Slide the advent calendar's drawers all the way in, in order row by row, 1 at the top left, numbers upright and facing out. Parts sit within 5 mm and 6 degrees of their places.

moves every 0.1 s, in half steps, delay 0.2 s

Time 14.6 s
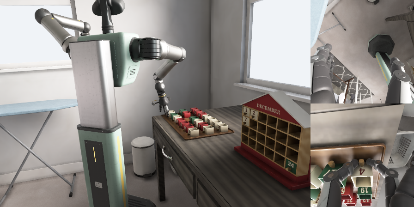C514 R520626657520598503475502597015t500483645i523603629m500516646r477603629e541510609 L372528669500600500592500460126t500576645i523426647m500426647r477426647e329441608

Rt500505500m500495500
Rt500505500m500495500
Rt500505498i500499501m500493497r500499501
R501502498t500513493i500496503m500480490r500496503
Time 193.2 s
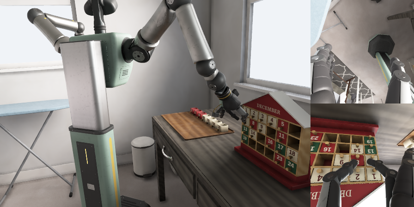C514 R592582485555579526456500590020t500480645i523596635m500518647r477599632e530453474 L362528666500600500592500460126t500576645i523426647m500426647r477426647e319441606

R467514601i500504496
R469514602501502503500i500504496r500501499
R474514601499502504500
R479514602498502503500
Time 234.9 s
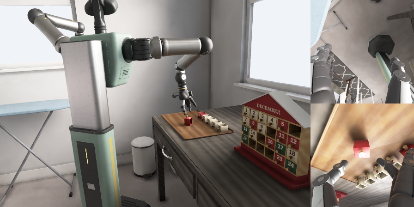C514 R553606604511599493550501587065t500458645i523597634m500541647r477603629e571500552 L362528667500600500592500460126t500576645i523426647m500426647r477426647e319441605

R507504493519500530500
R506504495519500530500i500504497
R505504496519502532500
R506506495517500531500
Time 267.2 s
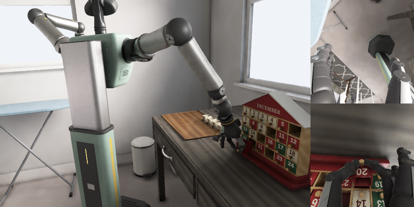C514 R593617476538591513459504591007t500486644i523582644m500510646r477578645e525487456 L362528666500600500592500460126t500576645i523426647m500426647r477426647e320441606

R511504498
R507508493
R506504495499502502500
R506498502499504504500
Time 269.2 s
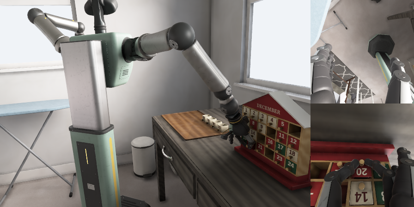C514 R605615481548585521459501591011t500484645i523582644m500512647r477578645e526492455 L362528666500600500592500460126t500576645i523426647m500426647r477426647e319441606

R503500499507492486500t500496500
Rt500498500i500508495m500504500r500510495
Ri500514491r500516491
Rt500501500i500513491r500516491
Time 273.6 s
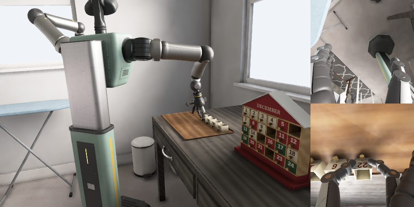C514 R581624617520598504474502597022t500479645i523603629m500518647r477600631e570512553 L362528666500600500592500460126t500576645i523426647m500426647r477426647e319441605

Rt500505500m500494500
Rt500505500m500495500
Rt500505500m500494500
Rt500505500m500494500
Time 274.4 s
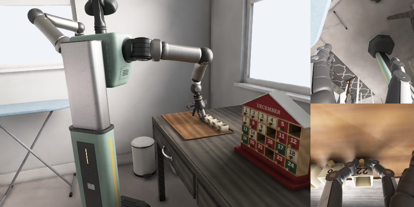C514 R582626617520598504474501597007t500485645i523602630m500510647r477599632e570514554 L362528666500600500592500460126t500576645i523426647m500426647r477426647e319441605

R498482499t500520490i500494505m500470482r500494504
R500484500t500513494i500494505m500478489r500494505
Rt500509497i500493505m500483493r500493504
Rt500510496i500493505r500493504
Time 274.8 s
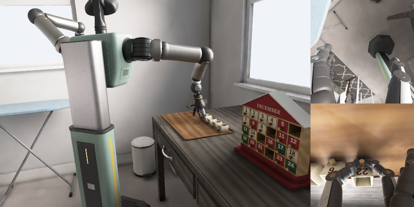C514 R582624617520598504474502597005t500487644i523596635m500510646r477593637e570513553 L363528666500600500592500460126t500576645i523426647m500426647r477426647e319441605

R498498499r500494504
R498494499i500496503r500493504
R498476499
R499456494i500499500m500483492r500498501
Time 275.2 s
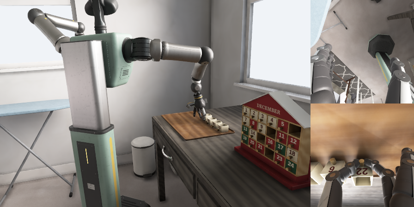C514 R582624617520598504474502597007t500486645i523589640m500510647r477586642e570513553 L362528666500600500592500460126t500576645i523426647m500426647r477426647e319441605

R498440482i500501499r500499500e509468477
R497434466
R495450436499498497500i500498501r500498500
R494474409501496496500t500513494i500496502m500480490r500497501
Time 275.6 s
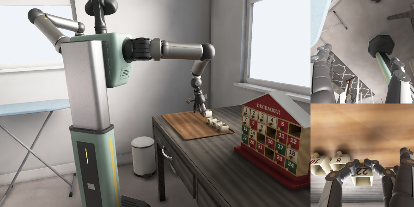C514 R581612614520598504474501597007t500486645i523588641m500510647r477581644e572506546 L362528667500600500592500460126t500576645i523426647m500426647r477426647e319441605

R495492397t500512495m500482491r500496502
R492500395499498497500t500511495i500496502m500483492
R491504397499496497500t500511496i500496502
R492504395499496497500i500496502
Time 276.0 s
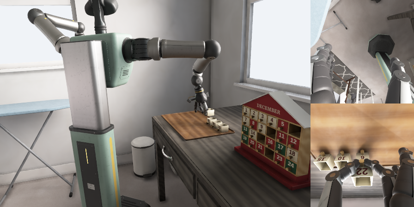C514 R580609593523597505472502596006t500486645i523584643m500510647r477578645e573505525 L363528666500600500592500460126t500576645i523426647m500426647r477426647e319441605

R492504395501498496500
R492504395501498496500
R490504394501496498500
R492504395501496498500i500498501r500501499e450488396
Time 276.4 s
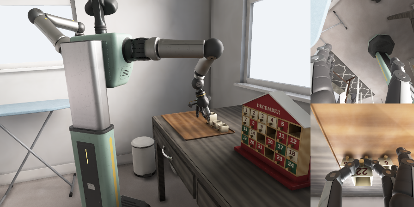C514 R579610570525597506470502595006t500486645i523580644m500510647r477577646e568503502 L363528666500600500592500460126t500576645i523426647m500426647r477426647e319441606

R492504395499496497500e445488399
R491504397e436488405
R492504395502498497500e428480410 Le502500501
R491504397502496497500e424474416
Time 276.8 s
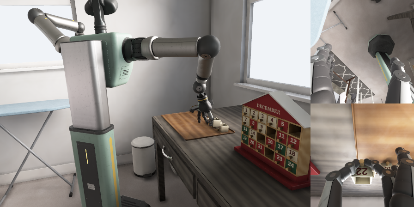C514 R577612548526596507467502594006t500486645i523579645m500510647r477577645e556501480 L363528666500600500592500460126t500576645i523426647m500426647r477426647e319440606

R491504392501496496500t500512495m500482491e419474423
R496500396t500511495m500483492e418476432
R499504395502496497500
R503504396
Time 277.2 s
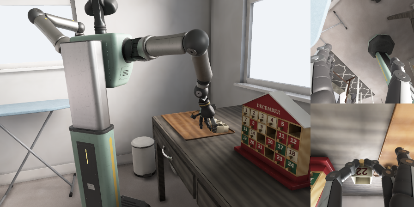C514 R576613528528596508466502594006t500486645i523579645m500510647r477578645e543496467 L363528666500600500592500460126t500576645i523426647m500426647r477426647e320441606

R509504395501496496500
R514504398e455470481
R517506398499498497500e476464493
R522504401502496497500e497458505
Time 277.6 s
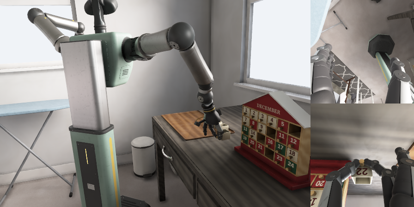C514 R578614503531595510463502593006t500486645i523579645m500510647r477578645e525489456 L362528666500600500592500460126t500576645i523426647m500426647r477426647e320441606

R523504399502496497500e495468504
R523504402501496496500
R524502398
R523502399501498496500
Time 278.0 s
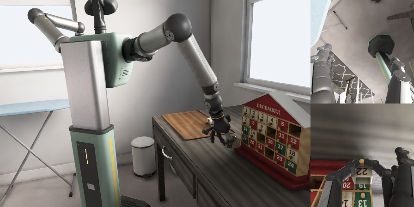C514 R584615481533594512460502592006t500486645i523579645m500510647r477578645e523483456 L363528666500600500592500460126t500576645i523426647m500426647r477426647e320441606

R524504400501496496500
R526504402
R529504415501498498500
R531502429502498497500e497532493
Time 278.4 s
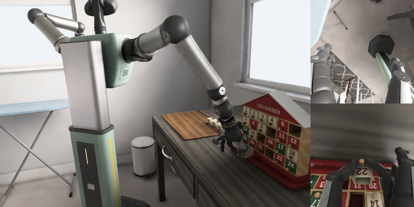C514 R589616459534593513458503591006t500486645i523579645m500510647r477578645e522485455 L362528666500600500592500460126t500576645i523426647m500426647r477426647e320441606

R534500458e501530496
R532500485498500499500e511520502
R522500500e514512505
hold
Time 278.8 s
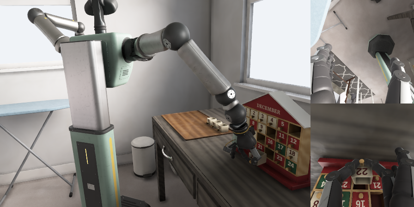C514 R597617449536592515457502590006t500486645i523579645m500510647r477578645e523491454 L362528666500600500592500460126t500576645i523426647m500426647r477426647e320441606

hold
hold
hold
hold
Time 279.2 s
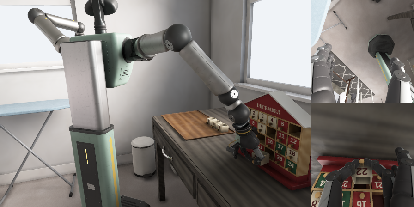C514 R598617449536592514457503590006t500486645i523579645m500510647r477578645e524492455 L363528666500600500592500460126t500576645i523426647m500426647r477426647e320441606

R500494500503500488500
R502492501505498479500
R505494503503498485500t500512495m500482491
R512496503502500494500t500511496m500483493
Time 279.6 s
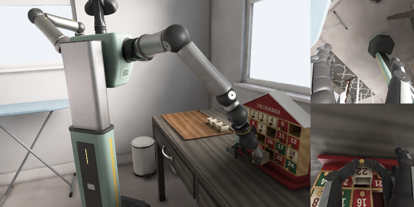C514 R598617449541590515458504590006t500486645i523579645m500510647r477578645e522492454 L363528666500600500592500460126t500576645i523426647m500426647r477426647e320441606

R517498504
R517500504
R513506499
R507508493
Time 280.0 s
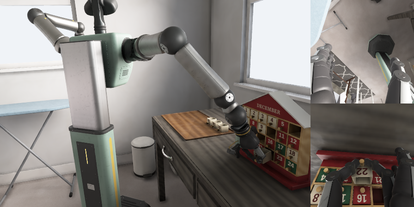C514 R601616450545588517457505590006t500486645i523579645m500510647r477578645e520494453 L362528666500600500592500460126t500576645i523426647m500426647r477426647e320441606

R503504495499500502500
R506498502499502504500
R509492511496510509500
R512488518494516513500
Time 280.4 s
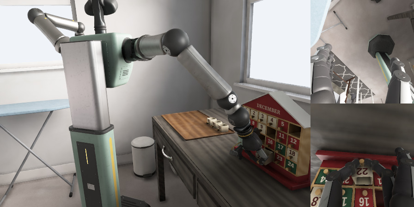C514 R603618449544588516457505590006t500486645i523579645m500510647r477578645e522496453 L362528666500600500592500460126t500576645i523426647m500426647r477426647e320441606

R514484519494518515500
R513486516494516515500
R507492512498510511500
hold
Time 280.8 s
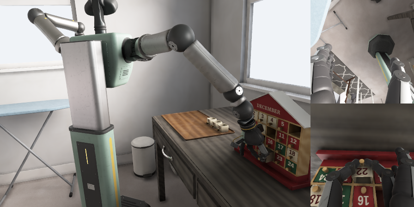C514 R606615453535593507468504595006t500486645i523579645m500510647r477578645e529491457 L363528666500600500592500460126t500576645i523426647m500426647r477426647e320441606

R498498499
hold
R500498500501498498500t500508497m500487494
R504498501503494492500t500503499m500495498
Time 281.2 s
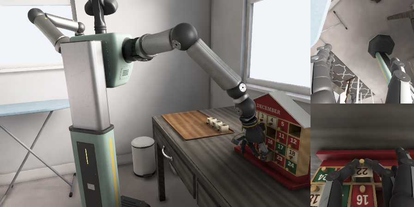C514 R606615453533594507470504595006t500486645i523579645m500510647r477578645e530491458 L363528666500600500592500460126t500576645i523426647m500426647r477426647e320441606

R511498502507492486500t500499500m500501500
R515498503510490482500
R515500503511488481500t500499500
R515500503512488479500t500499500m500501500
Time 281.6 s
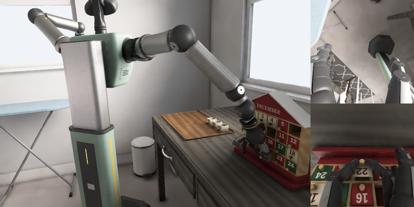C514 R609615454541590513465502594010t500485645i523579645m500512648r477578645e527494456 L363528666500600500592500460126t500576645i523426647m500426647r477426647e320441606

R515500503510488478500t500497500m500503500
R512500503509488480500t500493499i500508496m500508499r500508496
R508500503510488482500t500494500i500514492m500506499r500514493
Rt500497500i500514492m500503499r500514492
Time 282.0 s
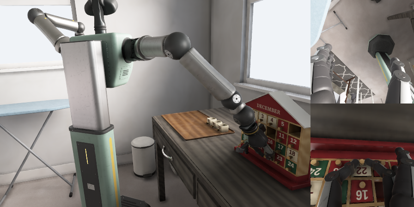C514 R612615455551583523458501591013t500483645i523579645m500514648r477578645e523499454 L362528666500600500592500460126t500576645i523426647m500426647r477426647e320441606

R500500500501498496500i500512492r500516490
Ri500510492r500512491
Ri500508493r500509493
Ri500507494r500504496
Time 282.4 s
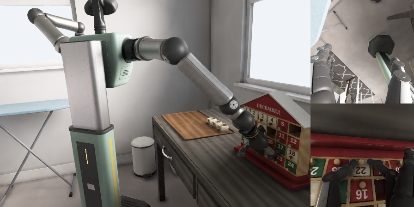C514 R613615455555578528454501589021t500480645i523594636m500518647r477596635e521503453 L362528666500600500592500460126t500576645i523426647m500426647r477426647e320441606

R500498500i500505496
R502498501
hold
hold
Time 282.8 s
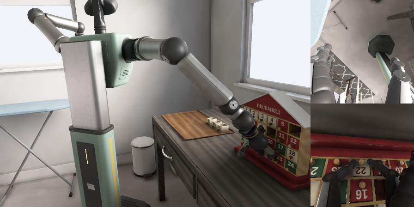C514 R613615455555578528454501589020t500480645i523603629m500518647r477598633e521503453 L362528666500600500592500460126t500576645i523426647m500426647r477426647e320441606

R475498497t500497500m500502500
R448498498t500494500m500504500
R432496521499502504500t500496500
R436494555498504506500
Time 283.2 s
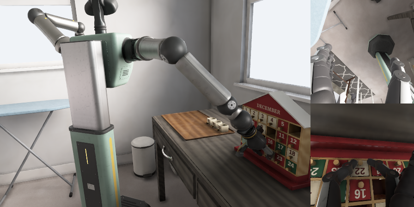C514 R609615455555578528454501589022t500479645i523603629m500519647r477598633e519503452 L363528666500600500592500460126t500576645i523426647m500426647r477426647e320441606

R450494584495504507500
R462494598494504508500e514458507
R468496604496504509500e533456515
R469496605496504509500e536462518
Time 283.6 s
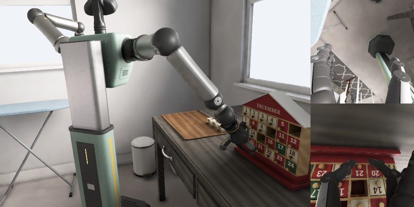C514 R596614471552582524456501590028t500476645i523603629m500522647r477598633e514492451 L362528666500600500592500460126t500576645i523426647m500426647r477426647e320441606

R470496603496504509500e551466525
R469494605496504509500e554474527
R468496604498504511500
R472494602499504509500
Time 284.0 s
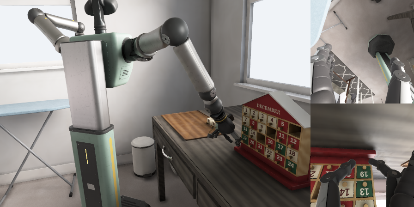C514 R589613494547586519460502591028t500476645i523603629m500522647r477598633e524485456 L362528666500600500592500460126t500576645i523426647m500426647r477426647e319440606

R478494603497504508500
R483494607496504509500e553516529
R488494606496504509500e558522535
R493494606496504509500e568528546
